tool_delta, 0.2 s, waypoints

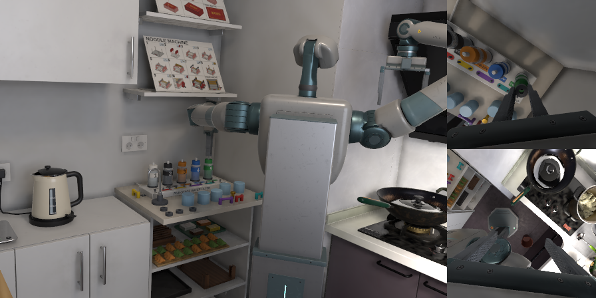R 649 83 1475, 0 100 0, 94 0 -35, 128. L -52 473 2231, 0 100 0, 19 0 98, 32. Base. Camera 651, 1 19 98, 100 -6 0

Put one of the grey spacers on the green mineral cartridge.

R500500500 L500500503500500500486 B500500500
